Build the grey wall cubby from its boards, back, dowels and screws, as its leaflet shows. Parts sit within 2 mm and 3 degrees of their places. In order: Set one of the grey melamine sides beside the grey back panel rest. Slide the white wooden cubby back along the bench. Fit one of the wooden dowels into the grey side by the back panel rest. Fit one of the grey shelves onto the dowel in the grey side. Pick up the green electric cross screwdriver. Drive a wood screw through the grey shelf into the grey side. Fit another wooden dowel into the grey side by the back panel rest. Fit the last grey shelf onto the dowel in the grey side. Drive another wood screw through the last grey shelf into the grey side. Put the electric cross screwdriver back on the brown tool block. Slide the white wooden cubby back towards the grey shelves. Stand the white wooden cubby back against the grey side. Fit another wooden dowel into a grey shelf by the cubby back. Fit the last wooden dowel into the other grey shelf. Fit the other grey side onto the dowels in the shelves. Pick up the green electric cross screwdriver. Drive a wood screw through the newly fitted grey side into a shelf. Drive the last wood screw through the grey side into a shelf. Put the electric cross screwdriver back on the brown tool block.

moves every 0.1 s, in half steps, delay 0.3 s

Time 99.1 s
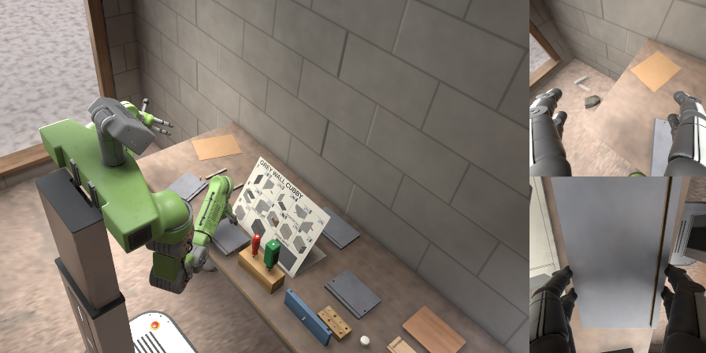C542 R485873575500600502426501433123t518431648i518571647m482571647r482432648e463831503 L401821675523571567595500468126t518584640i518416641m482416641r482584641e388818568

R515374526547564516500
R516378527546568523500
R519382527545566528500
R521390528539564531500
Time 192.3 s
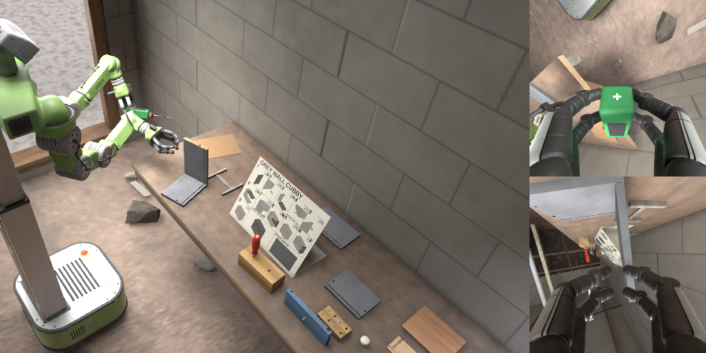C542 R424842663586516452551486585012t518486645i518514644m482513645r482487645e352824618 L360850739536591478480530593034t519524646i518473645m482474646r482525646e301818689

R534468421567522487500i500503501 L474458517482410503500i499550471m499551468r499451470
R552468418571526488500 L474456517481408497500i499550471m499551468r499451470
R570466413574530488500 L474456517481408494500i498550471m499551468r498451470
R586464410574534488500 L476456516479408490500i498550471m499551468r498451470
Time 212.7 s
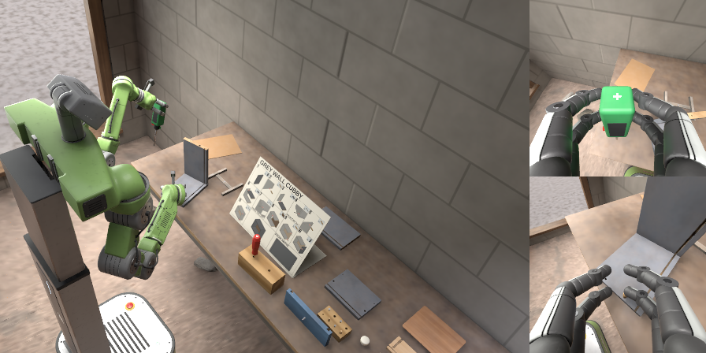C542 R430866619486565575598500518016t519484646i518516647m482517646r482484647e419837498 L408805687545571555578499438035t519524646i518473645m482474645r482525646e363813599

R498526496 Li497550471m497551467r497451471
Li497550471m497551467r497451471
Rm500501502 Li497550471m497551467r497451471
R495520496 Li497550471m497551467r497451471
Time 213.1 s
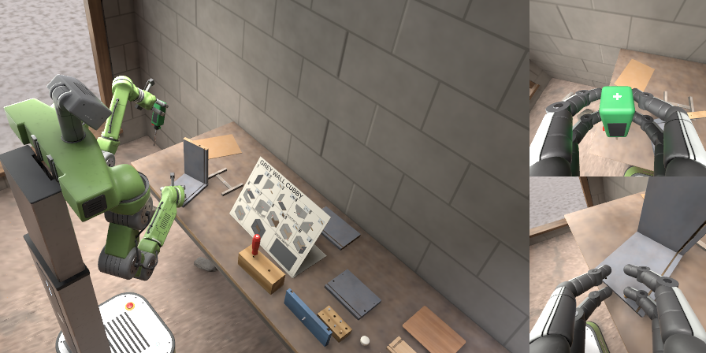C542 R430868619486564576598499518016t519484646i518516647m482516645r482484647e419838497 L408805686545570555578499438035t519524646i518473645m482474645r482525646e363813599

Li497550471m497551467r497451471
Rm500502503 Li497550471m497551467r497451471
Li497550471m497551467r497451471
R497514495t500496500i500504500m500506503r500496500 L502488501501500498500i497550471m497551467r497451471
R495492496t500490501i500509500m500514503r500491500 L509452514511500491500i497550471m497551467r497451471
R497462497t500486501i500514500m500521502r500486500 L520414526520500486500i497550471m497551467r497451471e509486529
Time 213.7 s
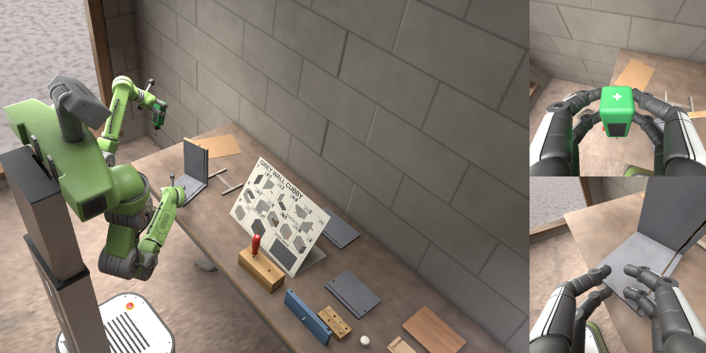C542 R430869619487564576598499518016t519484646i518516647m482515645r482484647e419838497 L408805686545570555578499438035t519524646i518473645m482474645r482525646e363814599

R498428499t500483500i500517500m500526499r500483500 L523396528524500481500i497550471m497551467r497451471e511482536
R500406497t500482500i500519500r500481500e504480514 L523394528524500481500i497550471m497551467r497451471e510480535
R498390496t500482499i500519499m500515498r500481499e506480524 L522396527524500481500i497550471m497551467r497451471e512480535
R500376497t500482499i500519499m500513499r500481499 L520404523523500483500i497550471m497551467r497451471
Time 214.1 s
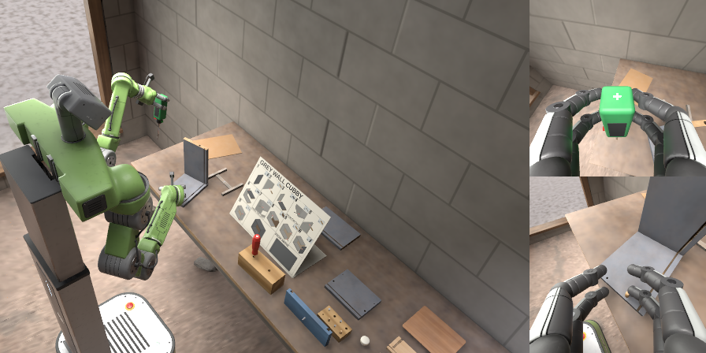C542 R429865619486565575598500518033t519475647i518524647m482526649r482476647e419837498 L410795690548564560578499438035t519524646i518473645m482474645r482525646e364812602

R500370497t500483500i500519500m500515500r500481500 L511444512515500489500i497550471m497551467r497451471
R500366497t500482500i500519500m500517500r500481500 L503480503i497550471m497551467r497451471
R498370499t500483500i500519500m500518500r500481500 Li497550471m497551467r497451471
R498376499t500484499i500518498m500518498r500482498 Li497550471m497551467r497451471
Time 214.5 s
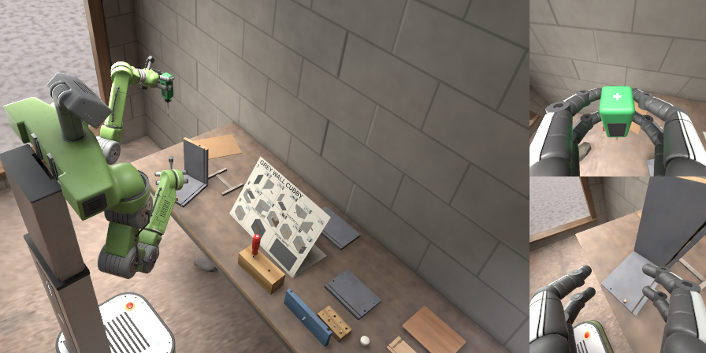C542 R429842619486564575598500518077t519453646i518546647m482548647r482454647e420832502 L416773697556545569578500437035t519524646i518473645m482474645r482525646e366807610

R500386497t500484496i500518495m500518495r500482495e515458556 Li497550471m497551467r497451471
R501404496t500485494i500517492m500518492r500483492e515470556 Li497550471m497551467r497451471
R501446496t500484491i500515491m500515491r500485491e508482533 Li497550471m497551467r497451471
R500482497t500488493e502494513 Li497550471m497551467r497451471
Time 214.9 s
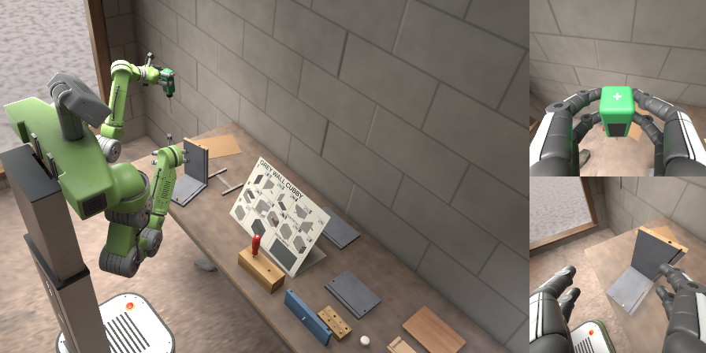C542 R429815619486564575598500518124t519430646i518570647m482570647r482430646e423821512 L416771698557543571578500437035t519524646i518473645m482474645r482525646e366807611

Li497550471m497551467r497451471
Rt500499499 Li497550471m497551467r497451471
Rt500501500 Li497550471m497551467r497451471
Li497550471m497551467r497451471
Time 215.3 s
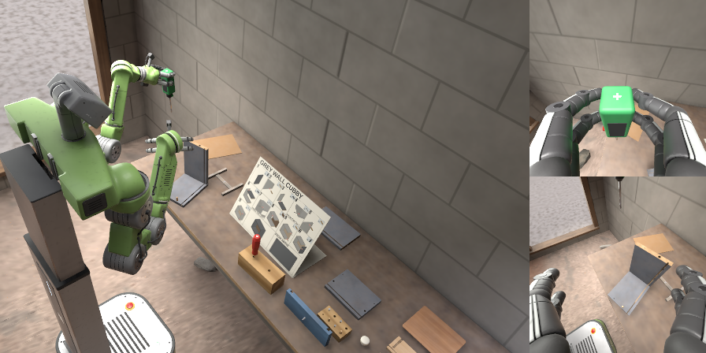C542 R429802619486565575598500518126t519411638i518588638m482588638r482412638e425817520 L416771698557543570578500437035t519524646i518473645m482474645r482525646e366807611

L500496494i497550471m497551466r497451471
L502496494i497550471m497551466r497451471
Li497550471m497551467r497451471
Li497550471m497551467r497451471
Li497550471m497551466r497451471
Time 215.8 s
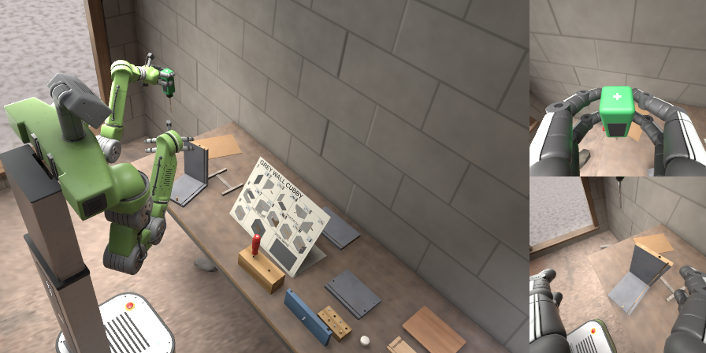C542 R429802619486565575598500519126t519410637i518590636m482590636r482410636e425817520 L416771698557543571578500437035t519524646i518473645m482474645r482525646e366807611

Li497550471m497551466r497451471
R498472496e503490518 Li497550471m497551466r497451471
R498430496e510470546 Li497550471m497551466r497451471
R500428497e513470549 Li497550471m497551466r497451471
R500464497 Li497550471m497551466r497451471
Li497550471m497551466r497451471
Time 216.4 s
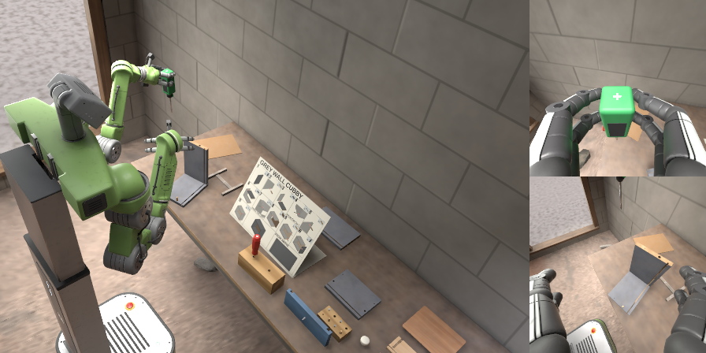C542 R429800619486564575598500519126t519410637i518590636m482590636r482410636e425816521 L417771698557543571578500437035t519524646i518473645m482474645r482525646e367807611

Li497550471m497551466r497451471
Li497550471m497551466r497451471
Li497550471m497551466r497451471
Li497550471m497551466r497451471
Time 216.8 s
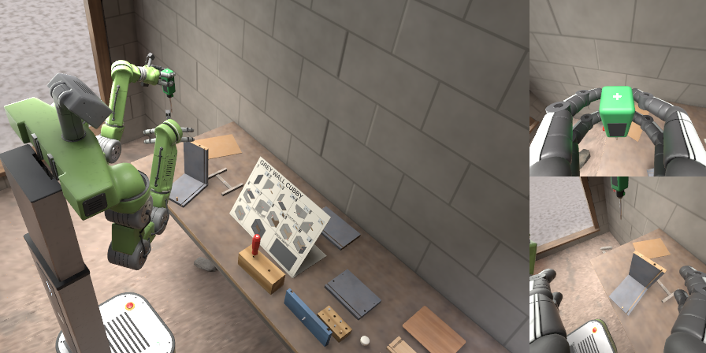C542 R429791619486565575598500519126t519410637i518590636m482590636r482410636e427812527 L417771698557543570578500437035t519524646i518473645m482474645r482525646e367807611

Li497550471m497551466r497451471 B502495500
Li497550471m497551466r497451471 B505488500
R505498494 Li497550471m497551466r497451471 B509480500
Li497550471m497551466r497451471 B512472500
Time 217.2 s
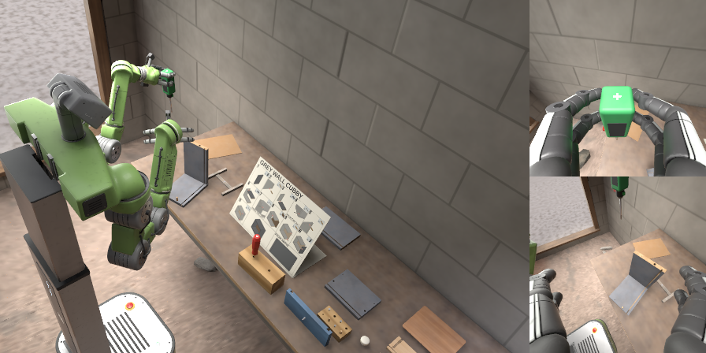C542 R429791619486565575598500519126t519410637i518590636m482590636r482410636e427812527 L417771698557543570578500437035t519524646i518473645m482474645r482525646e367807611

Li497550471m497551466r497451471 B515465500
Li497550471m497551466r497451471 B518458500
Li497550471m497551466r497451471 B521452500
Li497550471m497551466r497451471 B523448500
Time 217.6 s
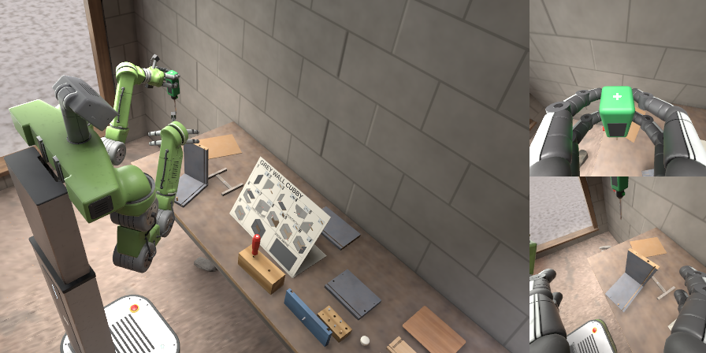C542 R437791615486565575598500519126t519410637i518590636m482590636r482410636e435812524 L424771694557543570578499437035t519524646i518473645m482474645r482525646e375807607

Li497550471m497551466r497451471 B524444500
Li497550471m497551466r497451471 B526440500
Li497550471m497551466r497451471 B527437500
Li497550471m497551466r497451471 B527437499
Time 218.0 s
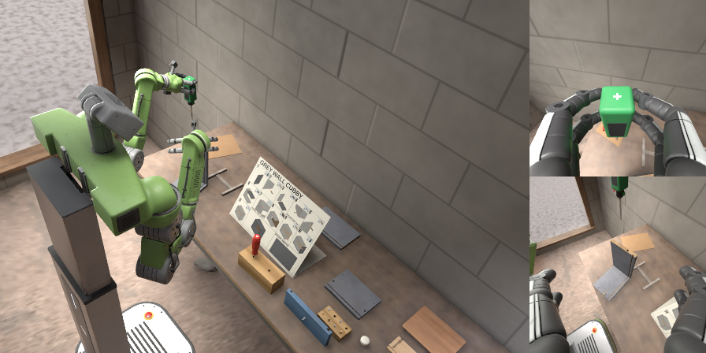C542 R457791606486565575598500519126t519410637i518590636m482590636r482410636e455812514 L444771685557543570578500437035t519524646i518473645m482474645r482525646e395807597

Li497550471m497551466r497451471 B528436499
Li497550471m497551466r497451471 B528437500
Li497550471m497551466r497451471 B527439500
Li497550471m497551466r497451471 B525441500
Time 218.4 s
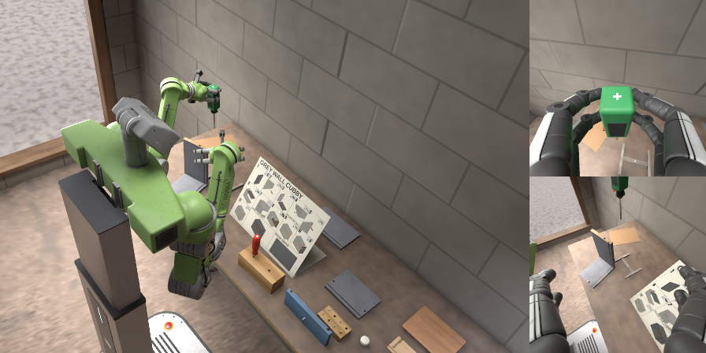C542 R484791593486565575598500518126t519410637i518590636m482590636r482410636e481812502 L471771672557543570578500437035t519524646i518473645m482474645r482525646e421807585

Li497550471m497551466r497451471 B524445500
Li497550471m497551466r497451471 B522450500
L495496496i497550471m497551466r497451471 B519455500
Lt501463481i497550471m497551466r497451471 B516461500
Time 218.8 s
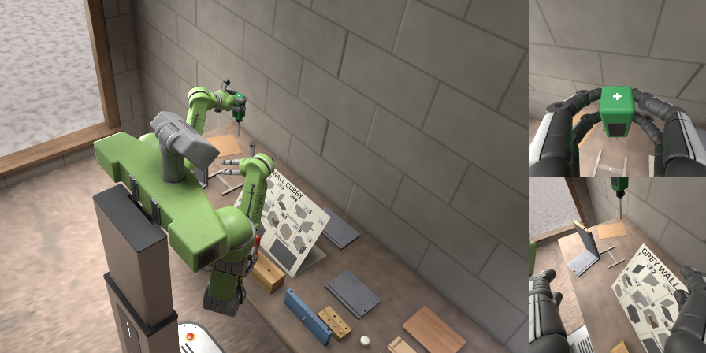C542 R511791580486565575598500518126t519410637i518590636m482590636r482410636e508812489 L498771660557543570578500437035t519524646i518473645m482474645r482525646e448807572

Li497550471m497551466r497451471 B514468500
Lt500463481i497550471m497551466r497451471 B511476500
Li497550471m497551466r497451471 B507483500
Li497550471m497551466r497451471 B504491500
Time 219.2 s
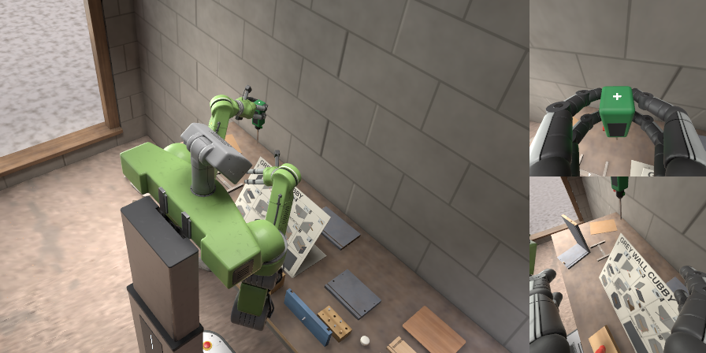C542 R531791571486564575598500519126t519410637i518590636m482590636r482410636e527812480 L518771650557543571578500437035t519524646i518473645m482474645r482525646e468807563

Li497550471m497551466r497451471
Li497550471m497551466r497451471
Li497550471m497551466r497451471
Li497550471m497551466r497451471
